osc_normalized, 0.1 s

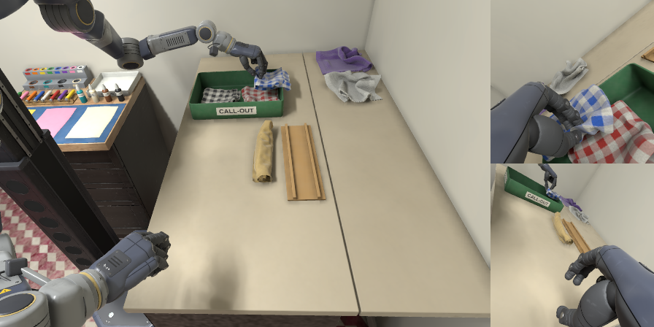R 377 -359 123, 11 34 -93, 52 78 35, 38, tips 15 20 124, 24 73 126, 7 73 125, -10 40 66, -21 39 60. L 575 400 92, 33 -3 -94, -94 5 -33, 0, tips 13 -40 124, 23 -53 125, 6 -55 126, -10 -43 56, -22 -42 51. Base. Camera 602 -631 641, -8 71 -70, 100 4 -7

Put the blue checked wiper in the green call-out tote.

[0.000, 0.000, 0.000, 0.000, 0.000, 0.000, 0.21, 0.000, 0.000, 0.000, 0.000, 0.000, 0.000, 0.000, 0.000, 0.000, 0.000, 0.000, 0.000, 0.000, 0.000, 0.000, -0.010, -0.001, -0.002, 0.000, 0.000, 0.000, 1.00, 0.000, 0.000, 0.000, 0.000, 0.000, 0.000, 0.000, 0.000, 0.000, 0.000, 0.000, 0.000, 0.000, 0.000, 0.000, 0.000, 0.000, 0.000]
